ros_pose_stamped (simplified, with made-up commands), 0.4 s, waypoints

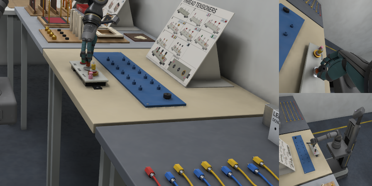R 426 1 71, 0 0 -100, -55 -84 0, 22, tips 13 21 105, 22 55 106, 6 56 105. Base. Camera 35 -1536 470, 34 89 -31, 94 -33 8
pose: {position: {x: 0.4265, y: 0.0010, z: 0.0705}, orientation: {x: -0.958, y: 0.287, z: 0.000, w: 0.002}}
gripper: {position: 0.0216}
thumb: {thumb_x: 0.0132, thumb_y: 0.0211, thumb_z: 0.1051}
index: {index_x: 0.0218, index_y: 0.0546, index_z: 0.1061}
middle: {middle_x: 0.0056, middle_y: 0.0559, middle_z: 0.1052}
base: {forward: 0.0000, left: 0.0000, turn_left: 0.000}

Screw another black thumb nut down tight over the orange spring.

pose: {position: {x: 0.4264, y: 0.0015, z: 0.0715}, orientation: {x: -0.981, y: -0.193, z: 0.001, w: 0.001}}
gripper: {position: 0.0281}
thumb: {thumb_x: 0.0133, thumb_y: 0.0173, thumb_z: 0.1041}
index: {index_x: 0.0218, index_y: 0.0586, index_z: 0.1061}
middle: {middle_x: 0.0055, middle_y: 0.0575, middle_z: 0.1041}
base: {forward: 0.0000, left: -0.0001, turn_left: 0.000}
